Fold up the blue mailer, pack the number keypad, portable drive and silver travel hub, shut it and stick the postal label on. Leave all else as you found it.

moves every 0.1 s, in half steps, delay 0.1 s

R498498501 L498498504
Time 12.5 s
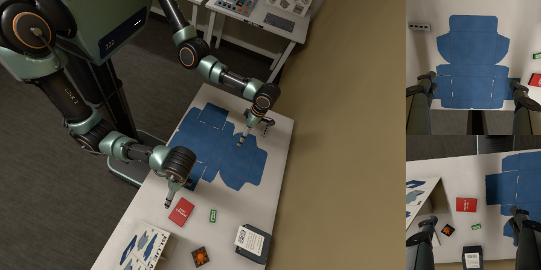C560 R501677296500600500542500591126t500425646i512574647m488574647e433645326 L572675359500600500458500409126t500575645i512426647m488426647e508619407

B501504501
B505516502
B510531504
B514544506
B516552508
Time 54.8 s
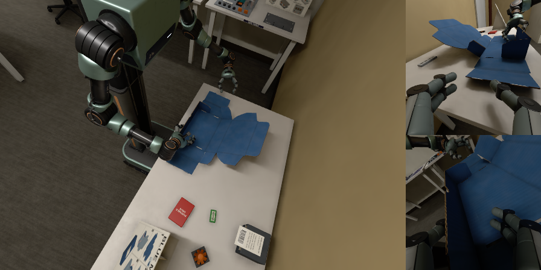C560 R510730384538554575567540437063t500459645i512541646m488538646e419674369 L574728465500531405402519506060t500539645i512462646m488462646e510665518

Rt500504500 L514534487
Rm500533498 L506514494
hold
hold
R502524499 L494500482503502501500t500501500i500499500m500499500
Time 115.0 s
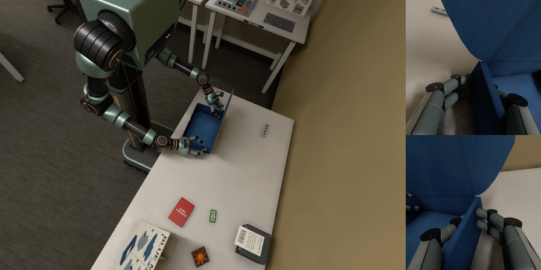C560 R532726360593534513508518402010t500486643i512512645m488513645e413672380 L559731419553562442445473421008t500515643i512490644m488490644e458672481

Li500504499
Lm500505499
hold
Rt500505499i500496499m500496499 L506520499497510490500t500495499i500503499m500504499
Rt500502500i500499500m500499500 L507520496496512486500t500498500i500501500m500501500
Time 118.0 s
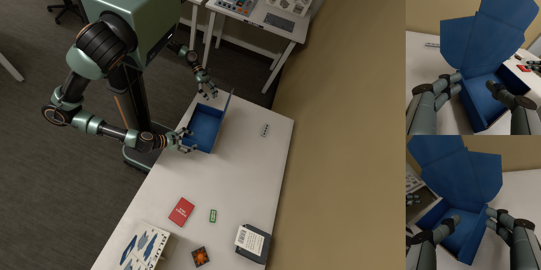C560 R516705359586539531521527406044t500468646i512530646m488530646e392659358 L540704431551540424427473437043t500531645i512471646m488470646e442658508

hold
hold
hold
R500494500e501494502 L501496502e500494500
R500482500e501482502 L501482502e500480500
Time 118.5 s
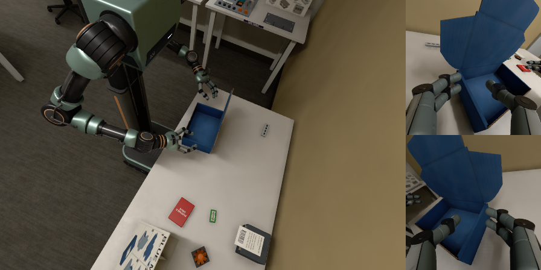C560 R516705359586539531521527406044t500468646i512530646m488530646e391658358 L540704431550540424427473437043t500531645i512471646m488470646e442658508

R501464502e500466500 L500464500e500466500
R501452502e498458497 L500452500e498458501
R500448500e497454495 L500448500e499456503
R500454500e498456497 L500452500e499456503
R500458500e500458500 L500458500e500458500
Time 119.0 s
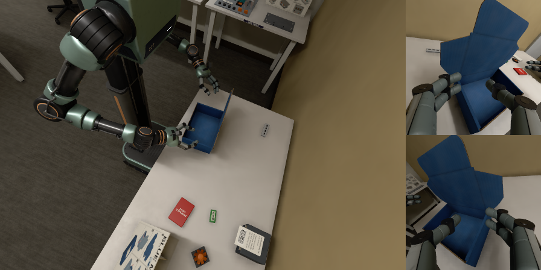C560 R516692359586540531522527406044t500469646i512530646m488530646e391647357 L540691431550540424427473437043t500531645i512471646m488470646e442647509

R500466500e502462503 L501466502e502460499
R500476500e505470509 L501478502e502466496
R501490502
hold
hold
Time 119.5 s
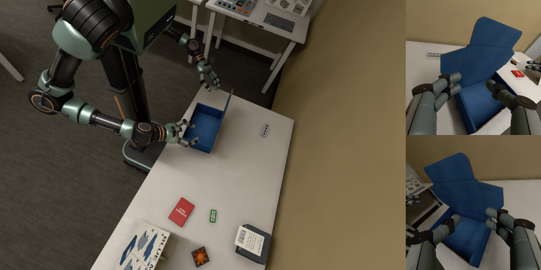C560 R516687359586539531521527406044t500469646i512530646m488530646e392641358 L540687431550540424427473437043t500531645i512471646m488470646e442640508

hold
L500498500
B500498501
B501491506
B503480514
B506469523
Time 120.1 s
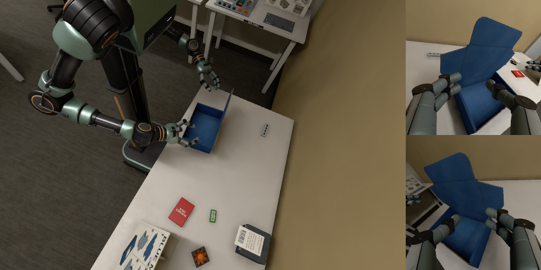C560 R516687359586540532523527406044t500468646i512530646m488530646e392641353 L540687431551540424428473437043t500531645i512471646m488470646e440640504

B508459530
B509450536
B510443540
B511439543
B512437546
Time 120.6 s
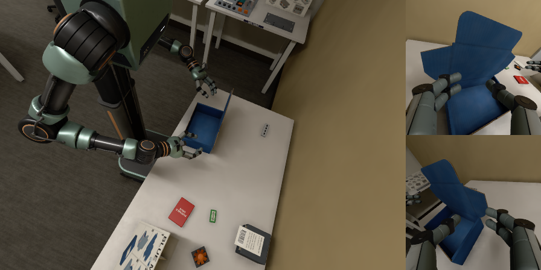C560 R520687341581539543534527410044t500468646i512530646m488530646e398641319 L534686416561540431436473428043t500531645i512471646m488470646e425640475

B513435548
B513435548
B512438545
B511443541
B510448538
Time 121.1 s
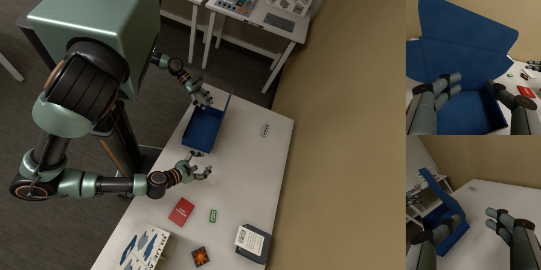C560 R528687322573539555548528417044t500469646i512530646m488530646e410641285 L531686398571540442448473419043t500531645i512471646m488470646e414640444

B508457532
B506466525
B504477517
B502487510
hold
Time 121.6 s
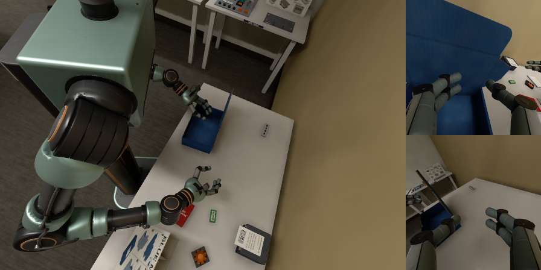C560 R537687309566539563557528423044t500469646i512530646m488530646e423641260 L530687385577541450458473413043t500531645i512471646m488470646e409640418

hold
hold
hold
hold
hold
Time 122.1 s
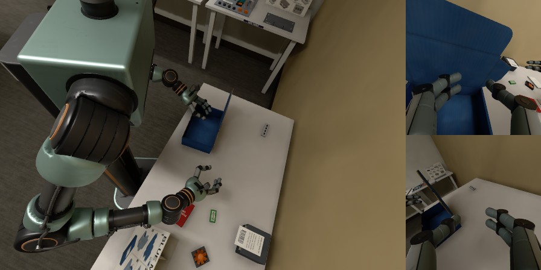C560 R536687311567540563557527423044t500469646i512530646m488530646e423641259 L530687386577540450458473413043t500531645i512471646m488470646e409640417

hold
hold
hold
R518484480496496515500t500492500i500509500m500509500
R537470455491492529500t500483500i500517500m500517500
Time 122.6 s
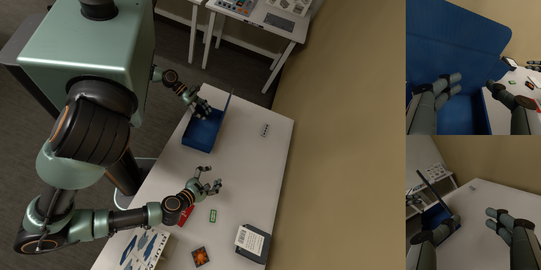C560 R536687310566540564557528423045t500468646i512530646m488530646e425640255 L530687386577540450458473413043t500531645i512471646m488470646e409640417

R542470429486494538500t500476500i500524500m500524500
R534482414485498542500t500479500i500524500m500524500
R523494405483502544500t500484500
R514504396481506544500
R504512397480510539500
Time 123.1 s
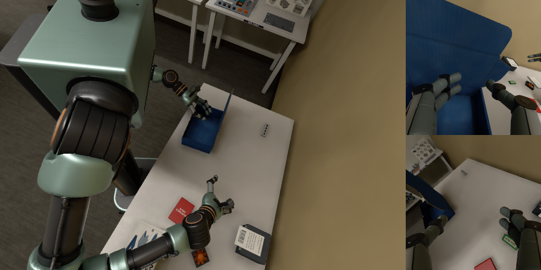C560 R545683288543569558547537420102t500440646i512559647m488559647e449621225 L530687385577540450458473413043t500531645i512471646m488470646e409640417

R498518398480512535500t500498499
R494526396482516534500t500500499
R492530396482518532500
R489534401481518528500
R487536403481520526500
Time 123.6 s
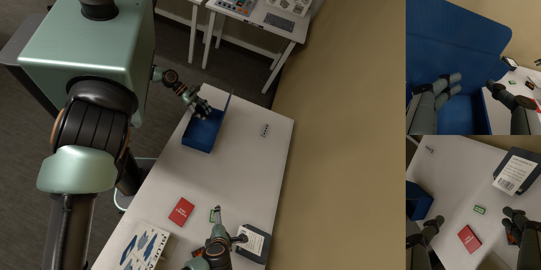C560 R544689261525587541526535410105t500438645i512560646m488560647e456612219 L530687386577540450458473413043t500531645i512471646m488470646e409640417

R485540401481522526500
R483540403481522526500
R479542404481524524500
R477544406480526522500
R475546406480526522500
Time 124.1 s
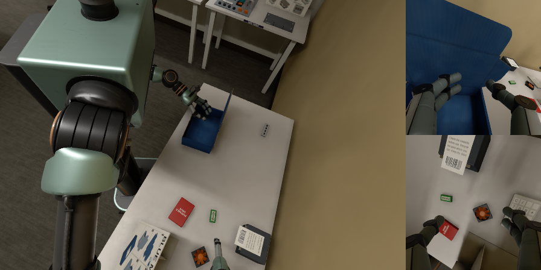C560 R539701234509597523499523403105t500438645i512560646m488561647e459618222 L530687386577540450458473413043t500531645i512471646m488470646e409640417

R473548404480528522500
R471548407480530522500
R470550411480530520500
R479566442485520514500
R491584475
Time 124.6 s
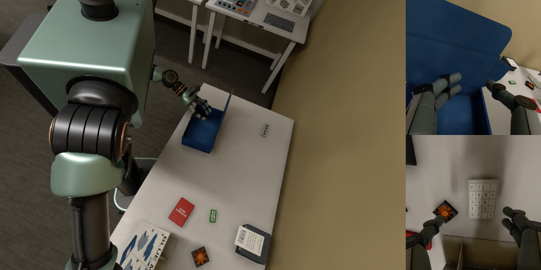C560 R532714208492600506471504404105t500438645i512560646m488561647e466628228 L530687386577540450458473413043t500531645i512471646m488470646e409640417

R498562498
R500524504
hold
hold
hold
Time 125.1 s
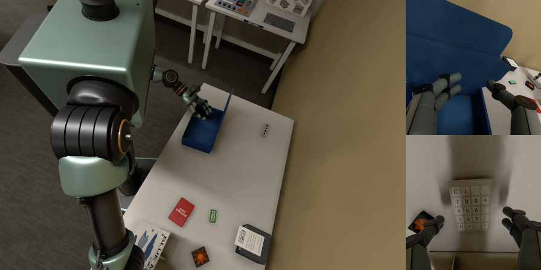C560 R531727205490599504467500406105t500438645i512560646m488561647e472636236 L530687386577540450458473413043t500531645i512471646m488470646e409640417

hold
hold
R498496502
hold
R498496502
hold
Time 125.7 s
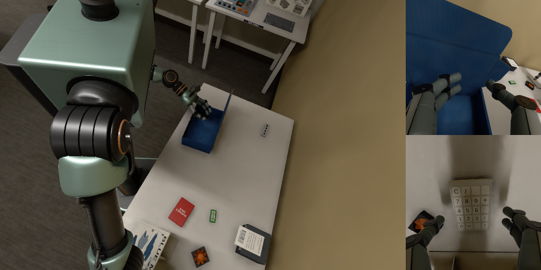C560 R530726205490599504467500405105t500438645i512560646m488561647e472636235 L530687386577540450458473413043t500531645i512471646m488470646e409640417

hold
R500514502
R502532502
R504540502
R504536502
R500522502
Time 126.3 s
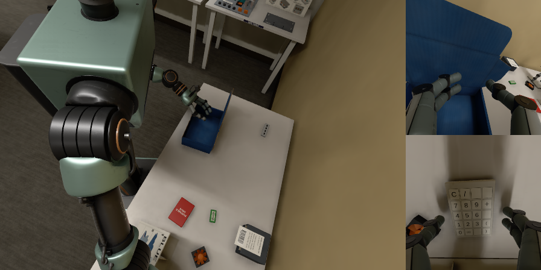C560 R531732205490599504467500406105t500438645i512560646m488561647e476638239 L530687386577540450458473413043t500531645i512471646m488470646e409640417

hold
hold
Rt500505500i500494500m500496500
Rm500495500
Ri500493501
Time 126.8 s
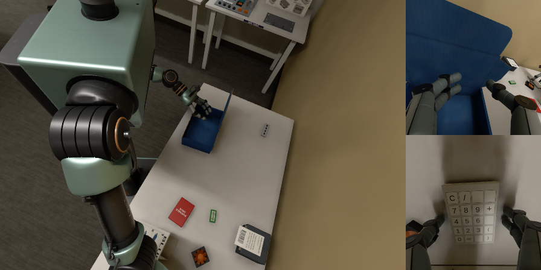C560 R531735205490599503467500405104t500439645i512561646m488560647e478639240 L530687386577540450458473413043t500531645i512471646m488470646e409640417

Rt500502500i500493501m500495500
Rt500502500i500492501m500495500
Rm500495500
Rt500503500i500493501m500495500
Rt500503500i500493501m500495500
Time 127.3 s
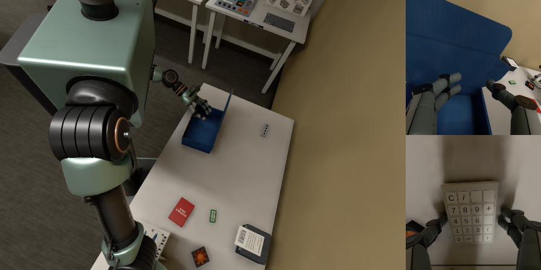C560 R531735204490599503467499405093t500444645i512556646m488552647e478639240 L530687386577540450458473413043t500531645i512471646m488470646e409640417

Rt500503500m500495500
Rt500503500m500495500
Rt500504500m500495500
R500500504t500499500m500501500
hold
Rt500504501i500496501m500497500
Rt500511501i500491501m500491500
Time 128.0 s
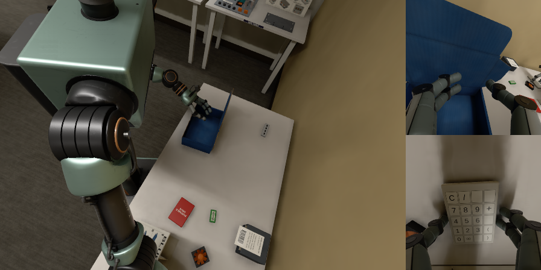C560 R531735204490599503467499406088t500446645i512554646m488549647e478639240 L530687386577540450458473413043t500531645i512471646m488470646e409640417

Rt500518500i500486501m500486500
R498496502t500518499i500484500m500485499
R498480502m500482499
R498456502t500516499i500490500m500481499
R500426500
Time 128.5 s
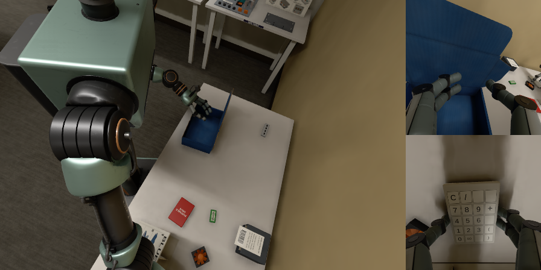C560 R531731205490599503467500405081t500450646i512549647m488548647e475638238 L530687386577540450458473413043t500531645i512471646m488470646e409640417

R498408500t500517499
R498402502
R498406504
R498442504
R498478502
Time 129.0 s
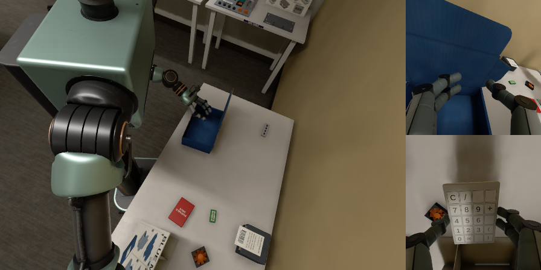C560 R531710205490599503468500405081t500450646i512548647m488548647e466627227 L530687386577540450458473413043t500531645i512471646m488470646e409640417

hold
hold
B498502502
B494509507
B487519514
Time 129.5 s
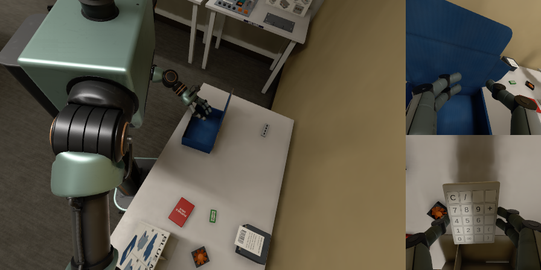C560 R532710206490599504468500405081t500450646i512548647m488548647e466625228 L529687387577541451459473413043t500531645i512471646m488470646e407640418

B480529521
B473538527
B468545533
B464550536
B462552539
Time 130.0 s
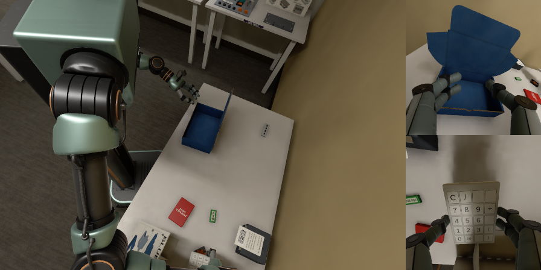C560 R531709233490599502477500403081t500450646i512548647m488548647e463625244 L512687413581540458467473409043t500531645i512471646m488470646e391640431

B463551539
B463551539
B465548536
B469543532
B473537528
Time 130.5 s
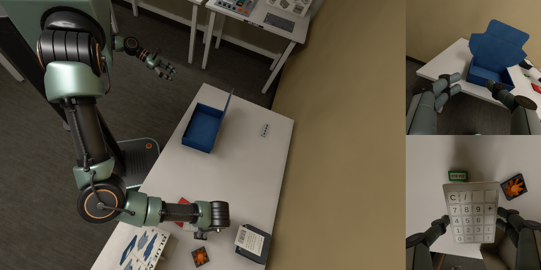C560 R525709276490599501492500400081t500450646i512548647m488548647e456625280 L479687451587540471481473406043t500531645i512471646m488470646e354640451

B479529522
B486520515
B494510507
hold
hold
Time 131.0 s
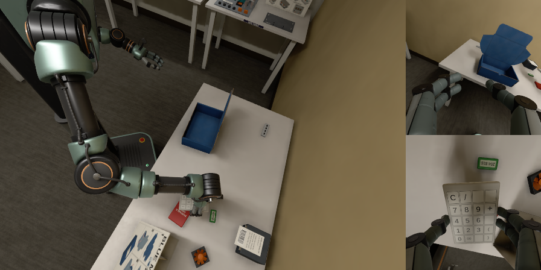C560 R521709289490599500497500400081t500450646i512548647m488548647e453625290 L466686462588540475486473405043t500531645i512471646m488470646e342640456

hold
hold
hold
R478490553500480500500
R467492598500458500500
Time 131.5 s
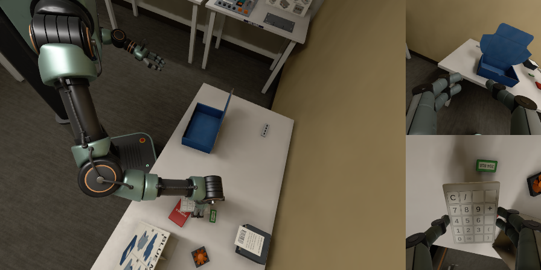C560 R521709292489599500502500400081t500450646i512548647m488548647e452625289 L467687461588540475486473405043t500531645i512471646m488470646e342640456

R466494616500450500500
R472494617500450500500
R479494620500450500500
R488494620500452500500
R496494621500456500500
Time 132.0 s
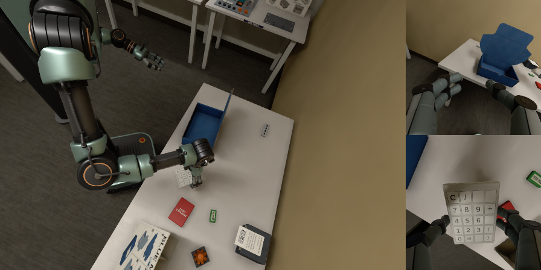C560 R514708323491599495547500412081t500450646i512548647m488548647e445640301 L467687461588540476486473405043t500531645i512471646m488470646e342640455

R503496623500456500500
R514496623500456500500
R519498617500460500500
R523498614500462500500
R527498615500462500500
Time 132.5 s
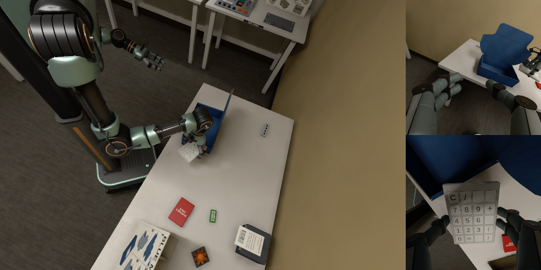C560 R518708355493599492577500436081t500450646i512548647m488548647e447656335 L467687461588540475486473405043t500531645i512471646m488470646e342640455

R531498616500462500500
R532498614500464500500
R534498612500464500500
R533498604500466498500
R521496563500480498500
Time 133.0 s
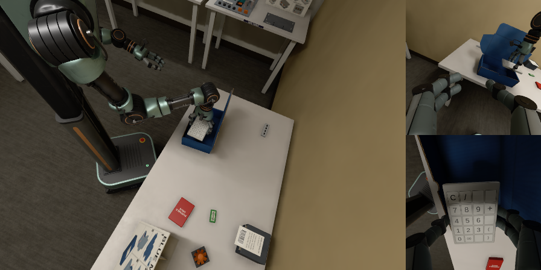C560 R527708383496599490593500463081t500450646i512548647m488548647e453656362 L467687461588540475486473405043t500531645i512471646m488470646e342640455

R506496521
hold
hold
hold
hold
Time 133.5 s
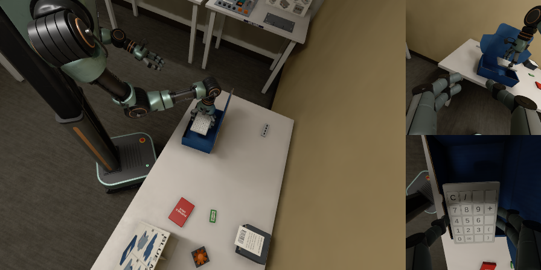C560 R529708389497599490595500468081t500450646i512548647m488548647e456654369 L467687461588540475486473405043t500531645i512471646m488470646e342640455

R500500498
R501500496
R499498496
hold
hold
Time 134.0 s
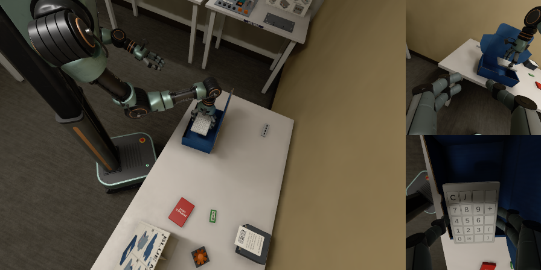C560 R529708388497599490595500468081t500450646i512548647m488548647e456654368 L467687461588540475486473405043t500531645i512471646m488470646e342640455

R496532501500498500500
R493566503500496500500
R494580501
R498574500
R498566498
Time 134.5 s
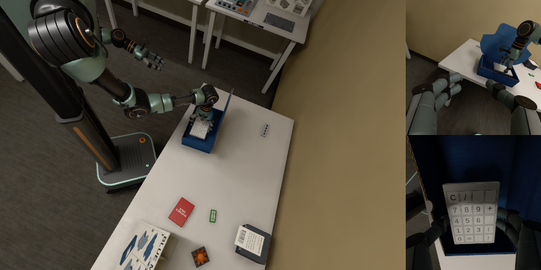C560 R528724388497599489595500470081t500450646i512548647m488548647e456654368 L467687461588540475486473405043t500531645i512471646m488470646e342640455

R498554498
R498542500
R498530500t500513499i500493500m500486499
R498516500t500504500i500498500m500495500
Rt500499500i500501500m500501500
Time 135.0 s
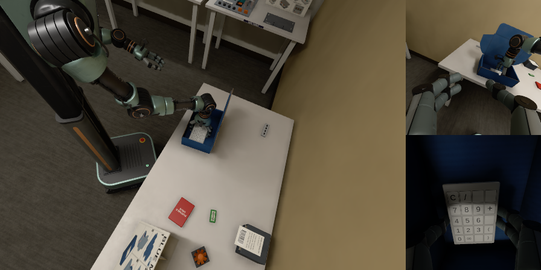C560 R528734388497599490595500470082t500449646i512548646m488548647e459653368 L467687461588540475486473405043t500531645i512471646m488470646e342640455

Rt500498500i500503500m500503500
Rt500498500i500504500m500504500
Rt500496500i500505500m500504500
Rt500493500i500510500m500507500
Rt500493499i500511500
Rt500494499i500510500
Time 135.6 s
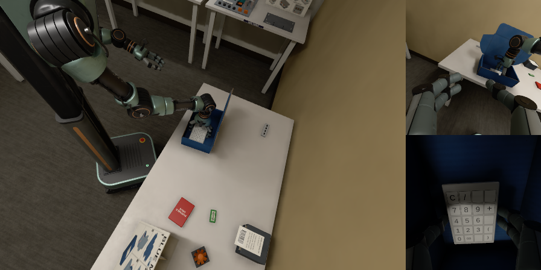C560 R528734388497599490595499470094t500443646i512554647m488554647e459653368 L467687461588540475486473405043t500531645i512471646m488470646e342640455

Ri500507500
hold
Ri500502500
R498494498t500500499i500500499
R498468498t500501500i500499500
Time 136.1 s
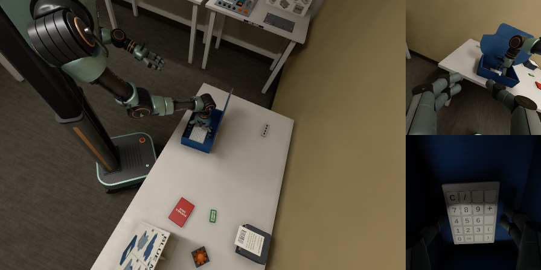C560 R528734388497599490595500470103t500439645i512561647m488557647e459653368 L467687461588540475486473405043t500531645i512471646m488470646e342640455

R498438500t500502500i500501500
R500422502t500506501i500497501m500497500
R498422500t500509501i500494501m500494500
R498420500t500500501i500499500m500499500
R498430500t500502500i500497500m500499500
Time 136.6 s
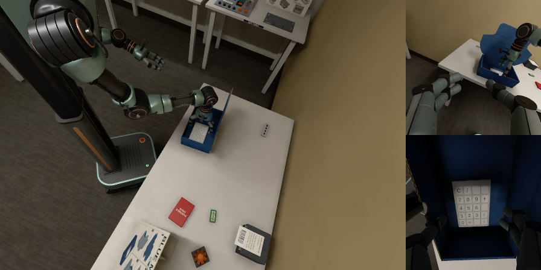C560 R528719388497599490595499470095t500445646i512559647m488554647e455654367 L467687461588540475486473405043t500531645i512471646m488470646e342640455

R498456500t500496500i500499500m500504500
R498484500
hold
hold
hold
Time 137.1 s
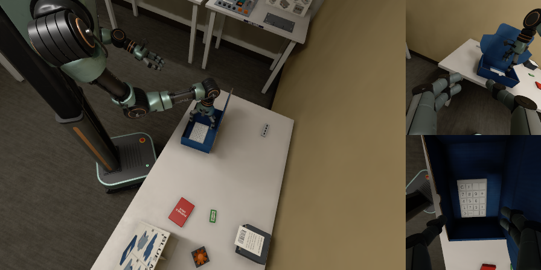C560 R528710389497599490595500470097t500442646i512557647m488557647e455654368 L467687461588540475486473405043t500531645i512471646m488470646e342640455

hold
L496498497
L494496497
L496494497
L496496497
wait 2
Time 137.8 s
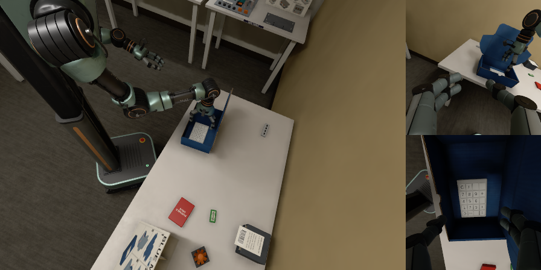C560 R528710389497599490595500470097t500442646i512557647m488557647e455654368 L467686461588540475486473405043t500531645i512471646m488470646e342640455

R476500457502504500500t500501500i500501500
R453502414502506502500i500499500m500499500
R447504394502508502500
R453504392502508502500
R459504395502508502500
